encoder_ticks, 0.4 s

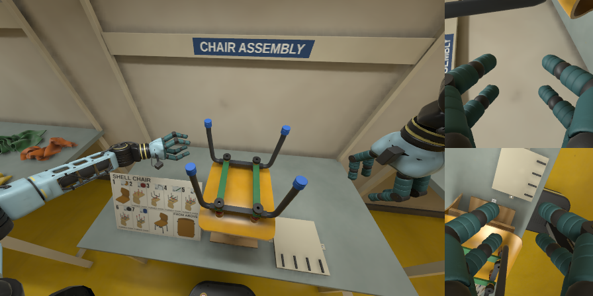R joints 131 79 -103 126 -71 109 31, 349 -313 1211, 2 -7 -100, -95 -30 0, 37, tips 19 -27 131, 19 27 131, -19 26 131, -19 -27 131. L joints 56 67 -76 91 -8 36 71, 567 197 1085, 49 -86 -18, -1 20 -98, 43, tips 18 30 131, 19 -30 131, -19 -30 131, -19 30 131. Torso joints 798. Base. Camera 135 7 1502, 72 6 -70, 8 -100 0
3533,2949,876,3484,1235,3286,2398,37,19,-27,131,19,27,131,-19,26,131,-19,-27,131,2685,2813,1189,3083,1962,2458,2851,43,18,30,131,19,-30,131,-19,-30,131,-19,30,131,798,0,0,2048

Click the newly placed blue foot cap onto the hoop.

3559,2778,931,3467,1308,3298,2466,37,19,-27,131,19,27,131,-19,26,131,-19,-27,131,2731,2694,1151,2921,1884,2721,2855,27,18,21,131,19,-22,131,-19,-23,131,-19,23,131,798,0,0,2048
